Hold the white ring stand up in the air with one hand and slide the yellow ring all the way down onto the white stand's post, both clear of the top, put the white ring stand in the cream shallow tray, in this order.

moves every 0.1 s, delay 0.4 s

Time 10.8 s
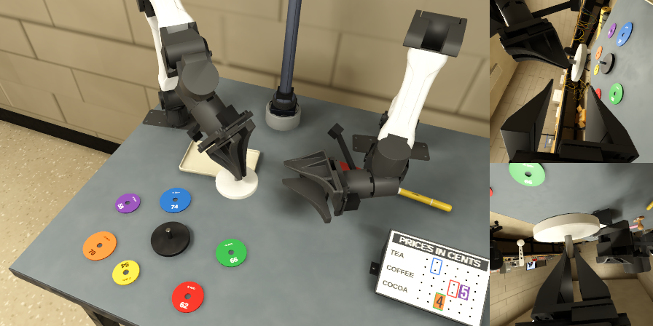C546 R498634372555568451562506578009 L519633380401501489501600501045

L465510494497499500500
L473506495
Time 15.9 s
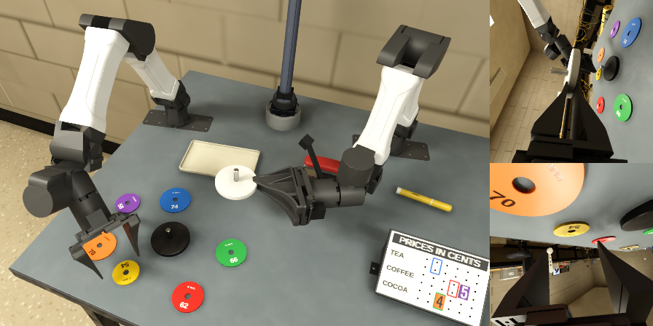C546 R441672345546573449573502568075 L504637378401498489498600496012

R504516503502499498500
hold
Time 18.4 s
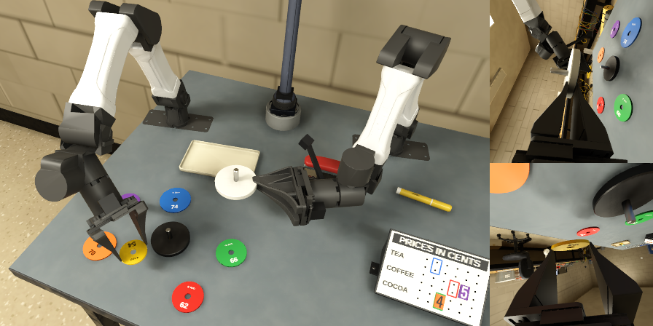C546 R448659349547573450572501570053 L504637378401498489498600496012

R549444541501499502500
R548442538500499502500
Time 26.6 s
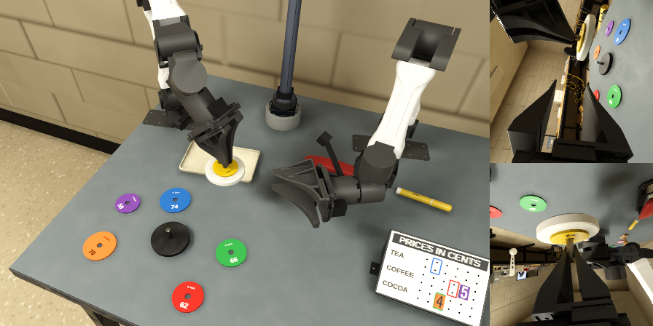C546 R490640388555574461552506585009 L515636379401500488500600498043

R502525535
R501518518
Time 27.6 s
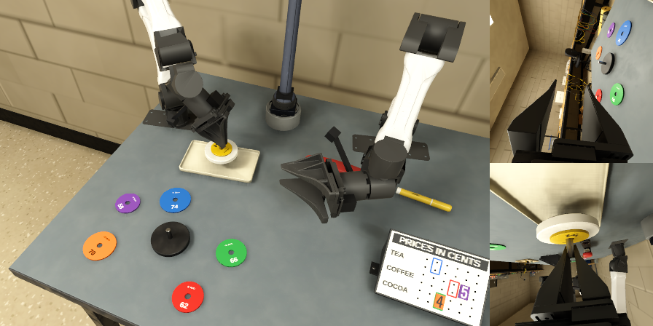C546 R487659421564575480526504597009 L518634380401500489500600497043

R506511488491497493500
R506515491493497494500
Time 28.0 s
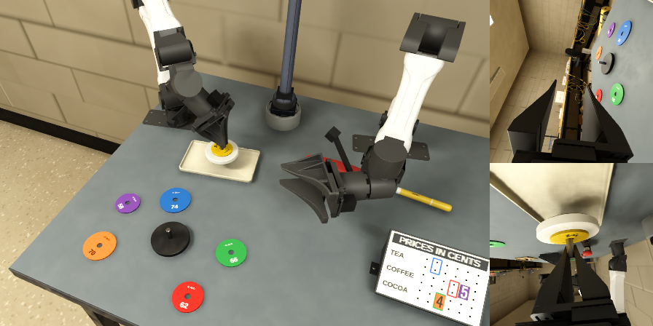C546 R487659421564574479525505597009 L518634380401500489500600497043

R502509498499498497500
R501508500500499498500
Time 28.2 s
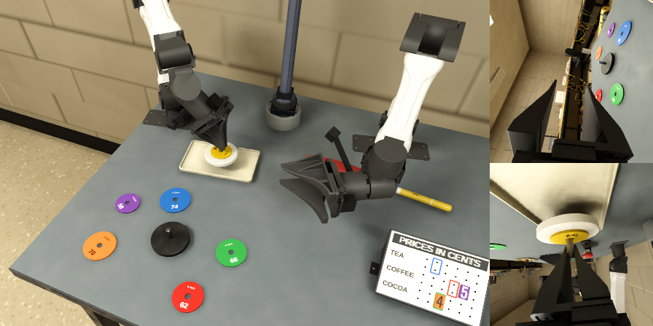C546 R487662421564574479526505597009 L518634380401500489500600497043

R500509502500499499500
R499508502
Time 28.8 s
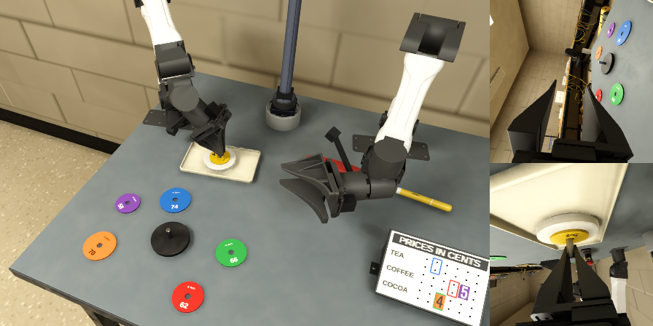C546 R485668423564574481526503597009 L518634380401500489500600497043

R498505506502499501519
R498490506502498500500
R497475508502498500505
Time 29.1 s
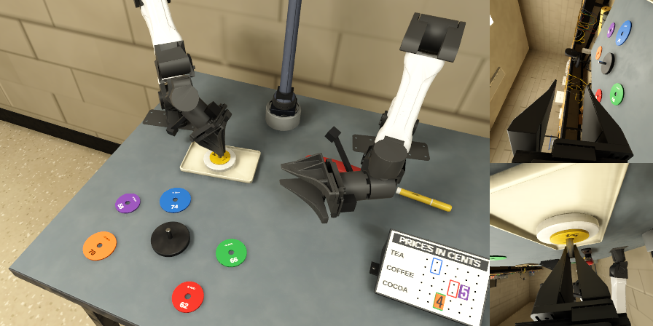C546 R485668423564574481526503597021 L518634380401500489500600497043

R493460510503497499500
R492445509
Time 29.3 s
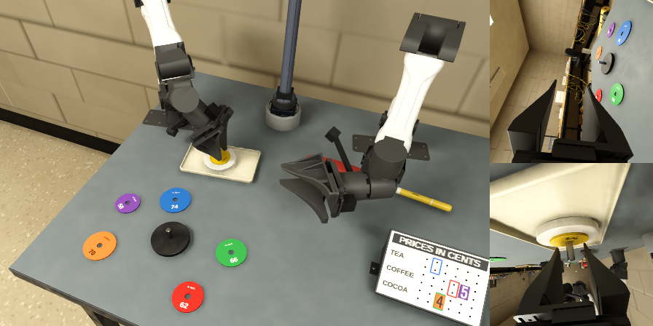C546 R485669423564575481526502597040 L518634380401500489500600497043

R489437507
R488440509500498498500
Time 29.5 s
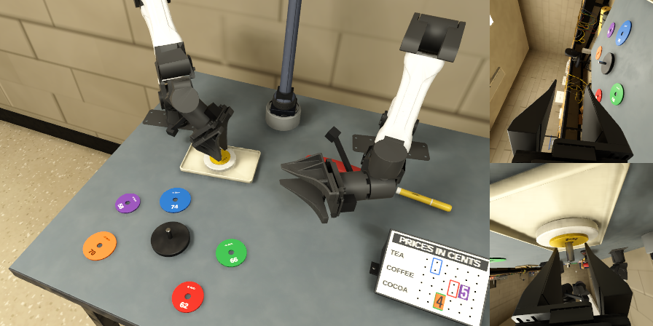C546 R485669424563575483525501597045 L518634380401500489500600497043

R488451509500498498500
R490462506499499498500
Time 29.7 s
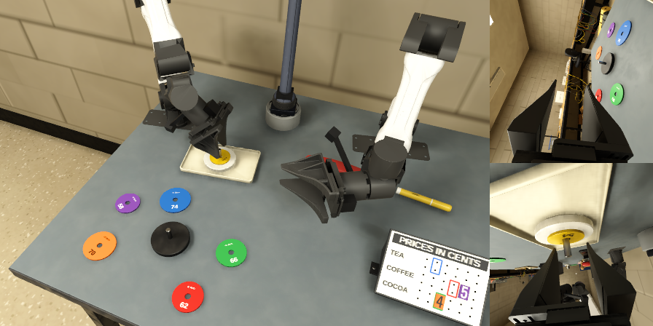C546 R484665425563576483525501597045 L518634380401500489500600497043

R494474506
R497484505
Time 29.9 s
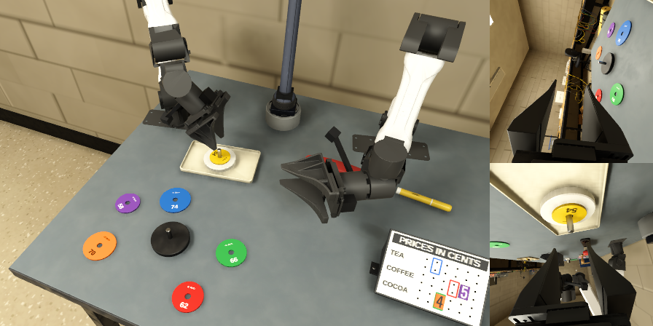C546 R482654423564574480526504597045 L518634380401500489500600497043

hold
R501492503
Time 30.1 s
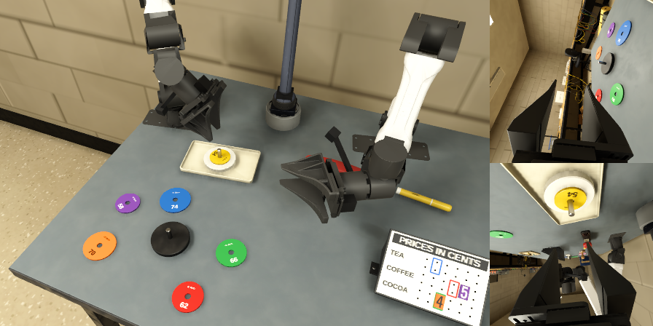C546 R481649423564574479526505596045 L518634380401500489500600497043

hold
hold
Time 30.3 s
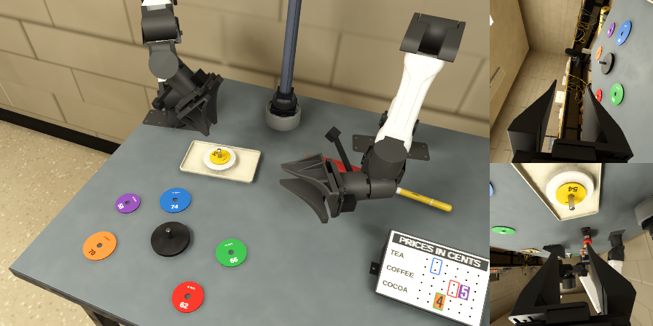C546 R480646423564574479526505596045 L518634380401500489500600497043

hold
hold
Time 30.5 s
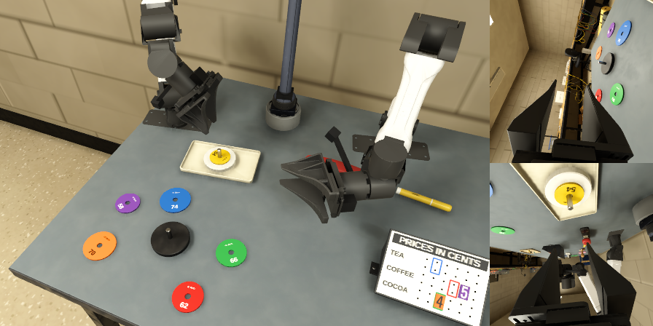C546 R479646424564574480526504596045 L518634380401500489500600497043

hold
hold
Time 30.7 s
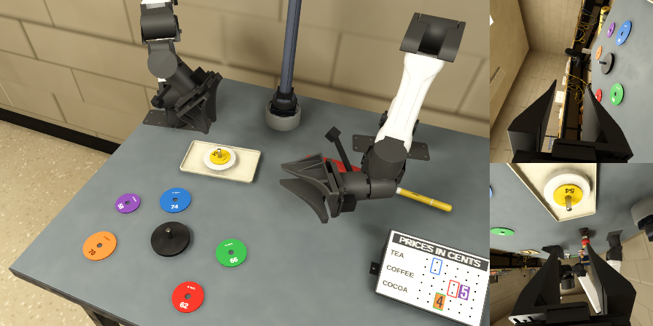C546 R479646425564574480526503597045 L518634380401500489500600497043

hold
hold
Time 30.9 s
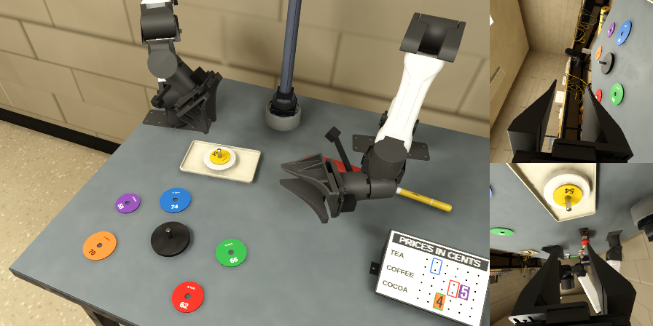C546 R479646425564574480526503597045 L518634380401500489500600497043

hold
hold
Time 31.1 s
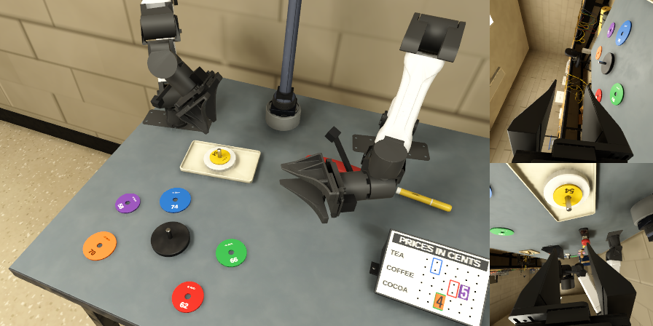C546 R479646425564574480526503597045 L518634380401500489500600497043

hold
hold
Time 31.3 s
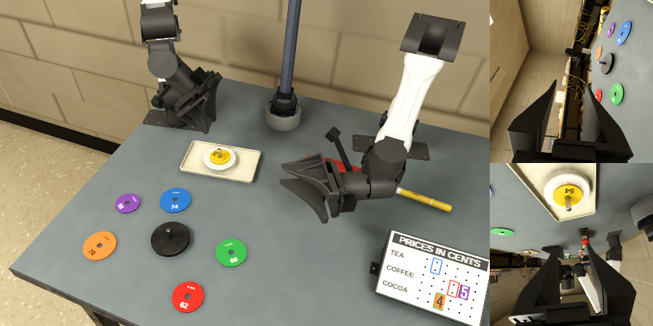C546 R479646425564574480526503597045 L518634380401500489500600497043

done
